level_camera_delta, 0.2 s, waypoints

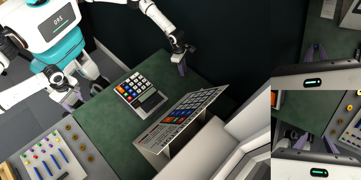R -339 817 423, 0 100 0, -52 0 -85, 70. L 261 885 661, 29 94 -18, -51 -1 -86, 21. Base. Camera 905, -3 85 52, 100 3 0

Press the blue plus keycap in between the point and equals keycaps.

R500500500 L499489500500500500479 B500500500
